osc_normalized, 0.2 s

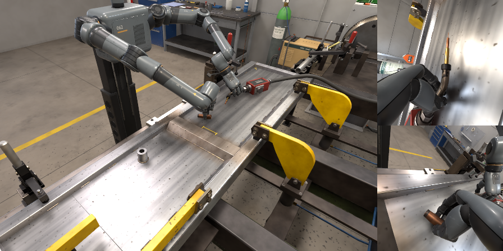R 595 46 111, 2 -5 -100, -51 86 -5, 15, tips 16 29 123, 25 61 124, 6 60 124, -14 43 56. L 605 332 117, 13 45 -88, -92 40 7, 3, tips 17 -36 123, 24 -53 124, 6 -57 125, -14 -59 121. Camera 1117 -732 787, -49 60 -63, 77 64 1

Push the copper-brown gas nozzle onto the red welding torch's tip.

[-0.003, -0.002, 0.004, 0.000, 0.000, 0.000, 0.99, -0.006, -0.052, 0.018, 0.003, 0.030, 0.009, 0.000, 0.029, 0.014, 0.000, 0.000, 0.000, 0.000, 0.000, 0.000, 0.000, 0.000, 0.000, 1.00, 0.000, 0.000, 0.000, 0.000, 0.000, 0.000, 0.000, 0.000, 0.000, 0.000, 0.000, 0.000]
